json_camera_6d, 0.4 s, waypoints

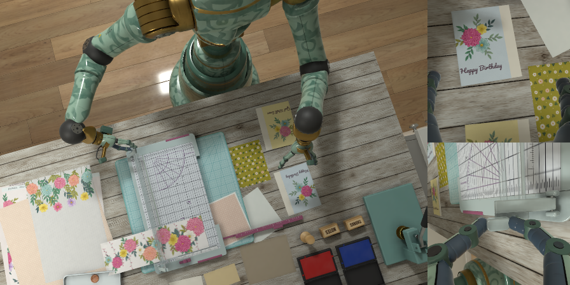R -243 15 982, 76 26 60, -65 26 71, 13, tips 0 -13 96, 0 11 96. L 235 61 921, 5 66 75, -99 10 -3, 83, tips 0 50 96, 0 -49 97. Camera 1807, 1 -12 -99
{"right": {"position": [-0.243, 0.015, 0.982], "rotation": [-0.024, 0.930, -0.367, -0.652, 0.264, 0.711], "gripper": 0.013, "thumb": [0.000, -0.013, 0.096], "index": [0.000, 0.011, 0.096]}, "left": {"position": [0.235, 0.061, 0.921], "rotation": [0.098, 0.741, -0.665, -0.994, 0.104, -0.030], "gripper": 0.083, "thumb": [0.000, 0.050, 0.096], "index": [0.000, -0.049, 0.097]}}

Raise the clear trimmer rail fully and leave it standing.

{"right": {"position": [-0.257, 0.018, 0.978], "rotation": [-0.088, 0.957, -0.277, -0.406, 0.220, 0.887], "gripper": 0.000, "thumb": [0.000, -0.004, 0.092], "index": [0.000, -0.004, 0.089]}, "left": {"position": [0.235, 0.061, 0.921], "rotation": [0.098, 0.740, -0.665, -0.994, 0.104, -0.030], "gripper": 0.083, "thumb": [0.000, 0.050, 0.097], "index": [0.000, -0.049, 0.097]}}
